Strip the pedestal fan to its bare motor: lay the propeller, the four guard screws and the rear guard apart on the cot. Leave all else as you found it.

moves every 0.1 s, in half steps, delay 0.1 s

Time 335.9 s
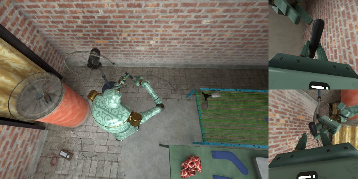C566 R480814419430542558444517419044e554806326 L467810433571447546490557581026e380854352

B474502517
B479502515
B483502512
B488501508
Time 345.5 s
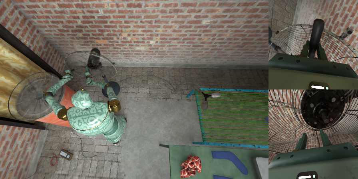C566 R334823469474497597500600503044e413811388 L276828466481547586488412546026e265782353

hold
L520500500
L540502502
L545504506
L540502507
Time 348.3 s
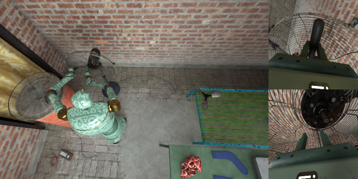C566 R334823469474497597500600503044e413811388 L284829473481547586489412546026e272783360

L502498501500498500500
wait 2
L502498501
L502498504
hold
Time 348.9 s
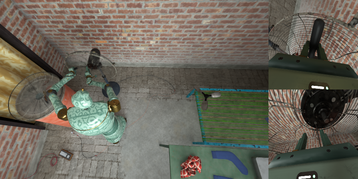C566 R334823469474497597500600503044e413811388 L284829473481548586488412546026e272782361

hold
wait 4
L504516501500498490500
L507534500500498480500
L509542501499500474500
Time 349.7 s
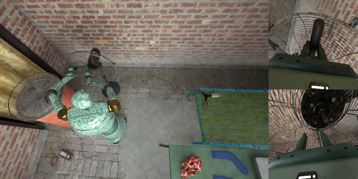C566 R334823469474497597500600503044e413811388 L284831474483548586484412546026e272784361

L513552499496500472500
L514552501496502472500
L517552500496502472500
L518550499496500472500
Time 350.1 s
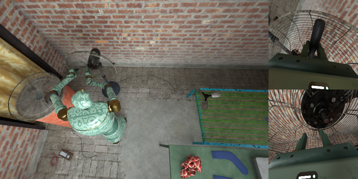C566 R334823469474497597500600503044e413811388 L286839474492550586469417546026e273789361

L521548498494500474500
L523546499494500474500
L526544499496500475500
L526540499496500475500
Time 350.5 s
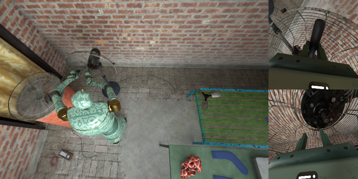C566 R334823469474497597500600503044e413811388 L289849474503552585453425547026e276794361

L528538498496502475500
L528536498498502476500
L527530500498500479500
L517516500499500487500
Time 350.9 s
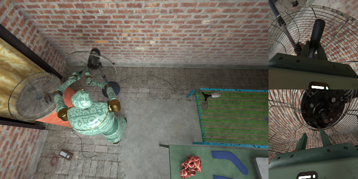C566 R334823469474497597500600503044e413811388 L295858474514552584440436549026e280797364

hold
hold
L501496498
hold
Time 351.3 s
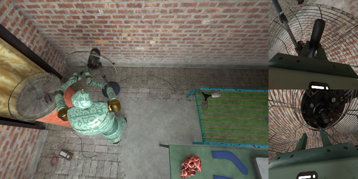C566 R334823469474497597500600503044e413811388 L296859474516551584438439549026e280797364

hold
R509500484 L502500487498500499500
R517500470 L500496476499500502500
R524500470 L492480477502502514500
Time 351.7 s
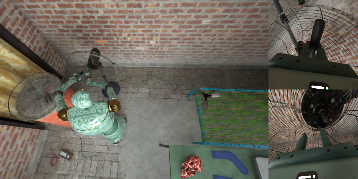C566 R335824466474497597500600503044e417813388 L296859472515552584438439550026e278798362

R525500479 L482460484503502527500
R531500491 L477446491502502534500
R537502500 L472440494503500537500
R538502505e536500511 L474440496503500537500
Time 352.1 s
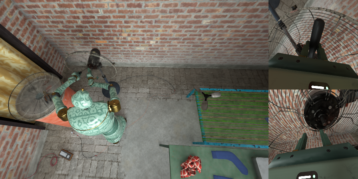C566 R342824464474497597500600503044e425816390 L291849470504553585454426549026e272796357

R536500509 L476438495503498537500
R531498515 L494438495503498537500
R525500520 L514440495503498537500
R519500529 L542444496501500536500
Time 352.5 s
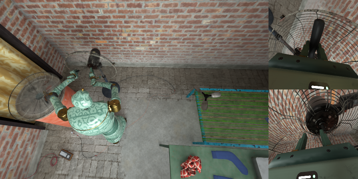C566 R348824467474497597500600503044e431815392 L290836468488550586476415546026e270791357

R514500532 L563448499500500530500
R507498520 L552466506501500518500
L528486513
L509498509
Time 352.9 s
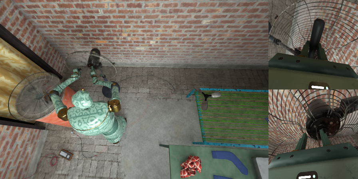C566 R350824471474497597500600503044e431813392 L299829469481547586489412546026e273789361

hold
R501498498
hold
hold
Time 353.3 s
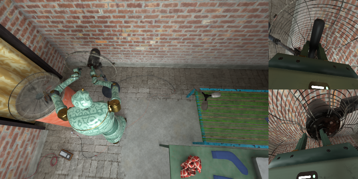C566 R350824471474497597500600503044e431813392 L300829470481547586489412546026e275789362

L501498498
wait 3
L499496502
L498494503
L499494504
L498496506
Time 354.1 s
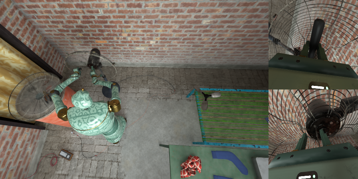C566 R350824471474497597500600503044e431813393 L299828471481547586489412546026e275788362

L498498506
L498496503500498500500
L499496504
L498496506
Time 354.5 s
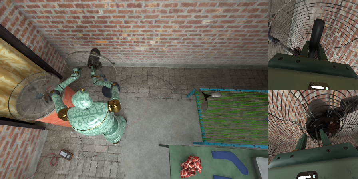C566 R350824471474497597500600503044e431813392 L299828472481547586489412546026e276788363

hold
hold
L500498500
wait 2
L503518500500498490500
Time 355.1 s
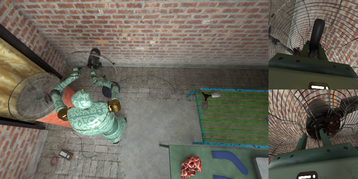C566 R350824471474497597500600503044e431813393 L299828473481547586489412546026e276788363

L504536501498498479500e501512498
L507544500499498474500e503514500
L510550500496498472500
L513554499495500469500
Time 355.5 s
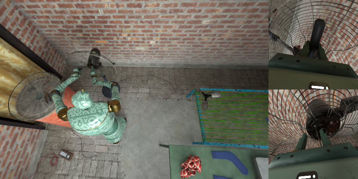C566 R350824471474497597500600503044e431814393 L300833473486548586479413545026e276790363

L516552499494500471500
L518550499496500472500
L520550500496500472500
L523548499496500472500
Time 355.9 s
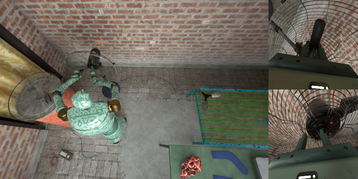C566 R350824471474497597500600503044e431813393 L302843473497551586462420546026e277796362

L526544499494500474500
L526542499496500475500
L526536499498500476500
L518522499498500486500
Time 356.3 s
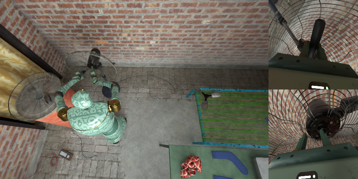C566 R350824471474497597500600503044e431814393 L307854473510552585446431548026e280803362

hold
hold
L503498500500500500500
hold
hold
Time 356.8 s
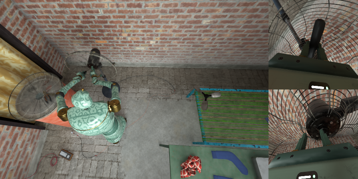C566 R350824471474497597500600503044e431813393 L309855473512552584443434549026e280803362

R503500482 L494498488500500503500
R503502465 L480496476501500506500
R495506462 L445496470501500513500
R482512467 L416494476500500520500
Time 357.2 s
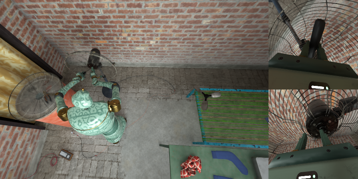C566 R350825466474497597500600503044e433816391 L303855469509553585446431549026e276803358

R473518476 L405496488501500523500
R472524484e468504489 L412496498502498521500
R471528492 L443486500501498526500
R471528499 L474470501501500533500
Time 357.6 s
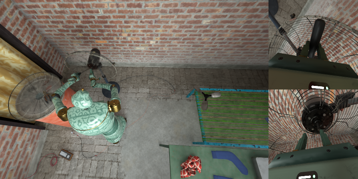C566 R345829463474497597500600503044e429818389 L287854468501553585457424548026e272800356

R470528500 L490462503502500538500
R470528503 L493460502503498537500
R474526508 L493462502502498534500
R478522516 L495466506502498531500
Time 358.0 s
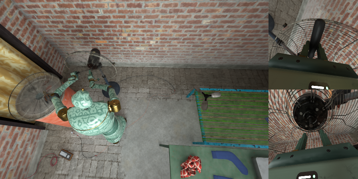C566 R338836463474497597500600503044e419818386 L284847468486550585478414547026e271797356

R484516528 L503478510500500520500
R491510533 L509492511
R495504521
R498500506
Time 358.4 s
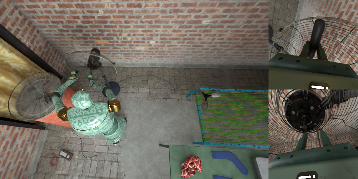C566 R335839470474497597500600503044e408815382 L285843471480548585488412547026e273796358

L501496498
Le499494502
hold
hold
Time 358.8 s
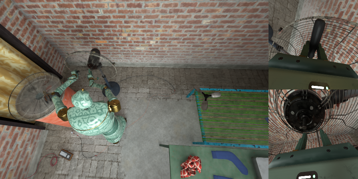C566 R335839470474497597500600503044e408815382 L285843471480548586488412547026e273795359

hold
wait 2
L504496501
L506494502
L505494504
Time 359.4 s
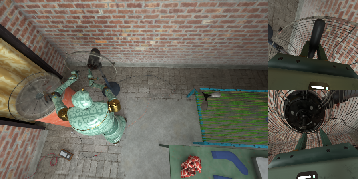C566 R335839470474497597500600503044e408815382 L285843471480548586488412547026e273795359

L499496504502500501500
L495498506
L495498506
L498498506
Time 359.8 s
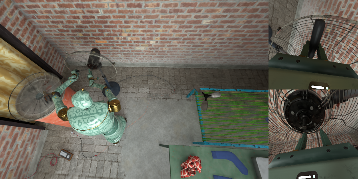C566 R335839470474497597500600503044e408815382 L285843472480547586488412546026e274795360

L499496504
L500496503
L502496504
hold
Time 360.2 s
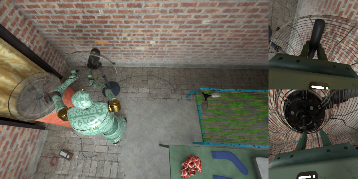C566 R335839470474497597500600503044e408815382 L284842473480547586488412546026e275795360

hold
hold
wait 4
L503516500500500490500
L506534499498500479500
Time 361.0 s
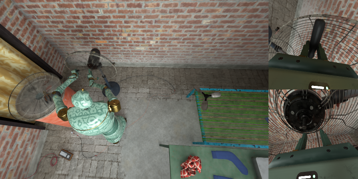C566 R335839470474497597500600503044e408815382 L284843474481548586488412546026e275795361

L507540500499500474500
L510540500499500474500
L513548499497500470500
L517550500496500472500
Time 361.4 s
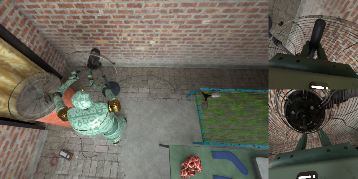C566 R335839469474497597500600503044e408815382 L285851474490550586474415546026e276799360

L518548499496500472500
L516538499498500476500
L516536499498500476500
L518536499498500476500
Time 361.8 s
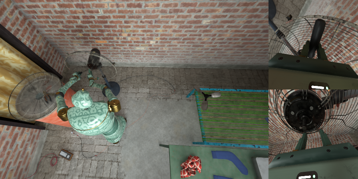C566 R335839470474497597500600503044e408815382 L290862474503553585456424548026e281803362

L520534500498498476500
L523534499498498476500
L523532499498498476500
L522526501498498479500
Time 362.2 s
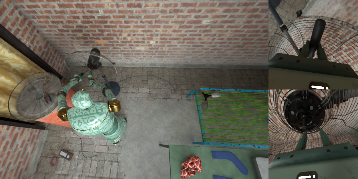C566 R335839470474497597500600503044e408815382 L295870474513552584443434549026e286804366

L514514501499498487500
hold
hold
hold
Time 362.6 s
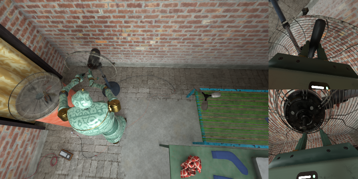C566 R335839470474497597500600503044e408815382 L296872474515551584440437549026e289805367

hold
R502500484 L499504487497498498500
R504500471 L499502477498498499500
R514500471 L494486478500500510500
R522498476 L486464485501502523500
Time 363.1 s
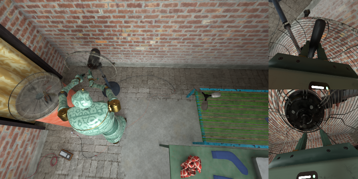C566 R336839466474497597500600503044e413818383 L296872471514552584440437549026e283808362

R529498484 L481450489502500531500
R534500490 L477444491504500535500
R536500494e542504513 L475442494504500535500
R536498499 L484444495503500537500
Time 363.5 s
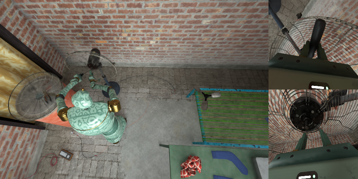C566 R341839463474497597500600503044e420820385 L292863469503553585454426549026e277809356

R532498506 L508442496501498536500
R529500514 L535438496501498536500
R522498521 L547436497501498536500
R516498529 L546442499502500531500
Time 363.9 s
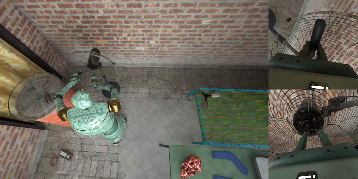C566 R349839465474497597500600503044e428820388 L294848468486550585478414547026e275805357

R508498533 L535464506503500520500
R502498531 L521488512
R500498517 L509498509
R501498506
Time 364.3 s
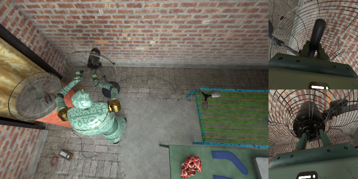C566 R350839472474497597500600503044e427818389 L300842470480547586488412546026e279805360

hold
hold
hold
hold
hold
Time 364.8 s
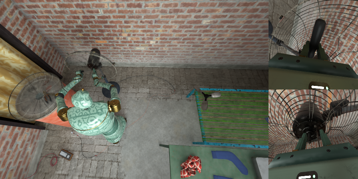C566 R350839472474497597500600503044e426818389 L301842470480547586488412546026e279805359

hold
L498500499
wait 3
L502494501
L500492503
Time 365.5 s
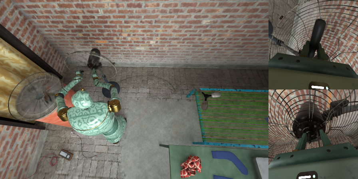C566 R350839472474497597500600503044e426818389 L300842470480547586488412546026e279805360

L499494504
L498496503
L498498503
L499498504
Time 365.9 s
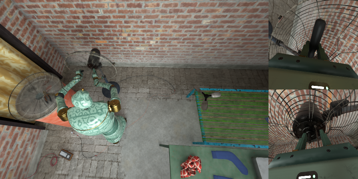C566 R350839472474497597500600503044e426818389 L300842471480547586488412546026e279805360

L501498506
L499496504
L499496504
L500498503
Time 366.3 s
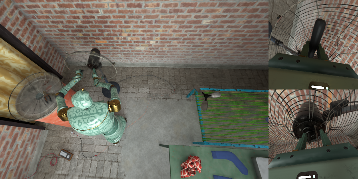C566 R350839472474497597500600503044e426818389 L300842472480547586488412546026e280804361

L502498501
hold
hold
hold
L501516498500500490500
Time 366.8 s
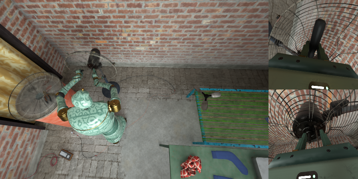C566 R350839472474497597500600503044e426818389 L300842473480547586488412546026e280804361

L503534500498500479500
L507542500499500474500e504508498
L510540500499500474500
L511540498498500476500
